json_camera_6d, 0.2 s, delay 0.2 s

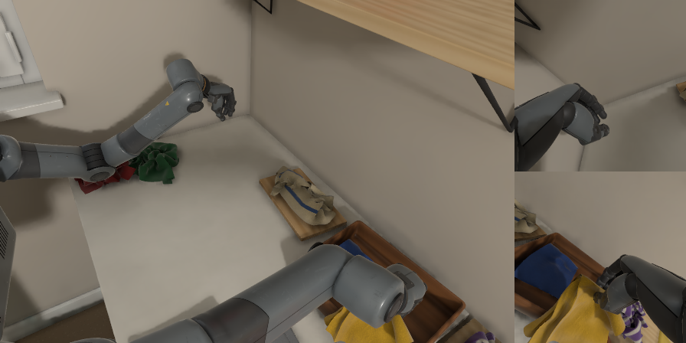R 240 244 655, 7 72 69, 81 -45 38, 0, tips 17 42 121, 24 57 124, 6 58 124, -13 53 121. L -99 -177 1086, 9 65 75, -58 65 -49, 10, tips 17 -34 123, 25 -60 124, 6 -60 125, -14 -61 121. Camera 740, 3 -77 -64
{"right": {"position": [0.240, 0.244, 0.655], "rotation": [-0.584, -0.533, 0.612, 0.808, -0.450, 0.380], "gripper": 0.000, "thumb": [0.017, 0.042, 0.121], "index": [0.024, 0.057, 0.124], "middle": [0.006, 0.058, 0.124], "ring": [-0.013, 0.053, 0.121]}, "left": {"position": [-0.099, -0.177, 1.086], "rotation": [0.811, 0.394, -0.432, -0.578, 0.650, -0.494], "gripper": 0.010, "thumb": [0.017, -0.034, 0.123], "index": [0.025, -0.060, 0.124], "middle": [0.006, -0.060, 0.125], "ring": [-0.014, -0.061, 0.121]}}

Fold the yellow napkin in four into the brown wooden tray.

{"right": {"position": [0.245, 0.243, 0.662], "rotation": [-0.580, -0.539, 0.611, 0.810, -0.463, 0.361], "gripper": 0.001, "thumb": [0.019, 0.055, 0.116], "index": [0.023, 0.048, 0.120], "middle": [0.006, 0.053, 0.122], "ring": [-0.013, 0.053, 0.121]}, "left": {"position": [-0.099, -0.177, 1.086], "rotation": [0.811, 0.394, -0.432, -0.578, 0.650, -0.494], "gripper": 0.010, "thumb": [0.017, -0.034, 0.123], "index": [0.024, -0.061, 0.124], "middle": [0.006, -0.060, 0.124], "ring": [-0.014, -0.061, 0.121]}}
